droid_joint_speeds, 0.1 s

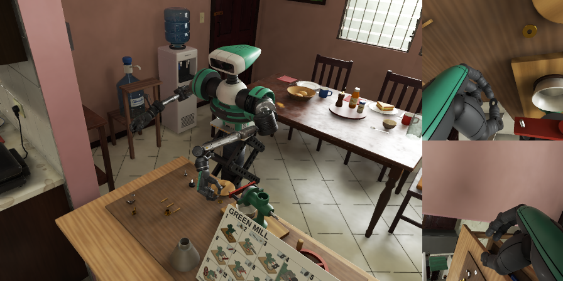R joints -15 57 12 130 26 -35 147, 525 -289 182, 74 67 -5, 56 -66 -50, 26, tips 15 26 125, 23 67 125, 6 68 125, -10 40 66, -22 39 59. L joints 112 41 -123 84 68 -84 -27, 560 386 122, -6 94 -33, -41 28 87, 5, tips 18 -32 107, 18 -60 108, 6 -44 65, -10 -42 58, -21 -41 52. Torso joints 248. Base. Camera 1334 1029 1026, -63 -57 -52, -69 72 4

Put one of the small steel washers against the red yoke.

[0.00, 0.02, 0.04, 0.02, 0.03, -0.02, 0.01, 0.73, 0.000, 0.000, 0.000, 0.000, 0.000, 0.000, 0.000, 0.000, 0.000, 0.000, 0.000, 0.000, 0.000, 0.000, 0.000, 0.07, 0.03, -0.08, 0.39, -0.26, -0.33, -0.21, 1.00, 0.000, 0.000, 0.000, 0.000, 0.000, 0.000, 0.000, 0.000, 0.000, 0.000, 0.000, 0.000, 0.000, 0.000, 0.000, -0.013, 0.000, 0.000, 0.00]
